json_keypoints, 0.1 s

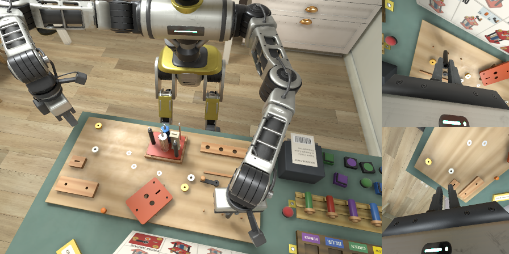R 401 -322 184, 0 0 -100, 71 71 0, 15. L 616 158 120, 0 0 -100, 9 -100 0, 13. Base. Camera 758 60 742, -53 -4 -84, -7 100 0
{"right": {"points": [401.4, -322.3, 304.3, 389.2, -334.2, 184.3, 413.7, -309.8, 184.4]}, "left": {"points": [615.6, 158.4, 240.3, 617.6, 141.6, 120.4, 614.7, 174.5, 120.3]}, "base": [0.0, 0.0, 0.000]}

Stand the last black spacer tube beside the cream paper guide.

{"right": {"points": [401.4, -322.2, 304.3, 389.2, -334.2, 184.3, 413.7, -309.8, 184.3]}, "left": {"points": [599.2, 147.3, 282.1, 600.5, 137.0, 162.1, 598.9, 157.0, 162.0]}, "base": [-0.1, 0.0, 0.000]}
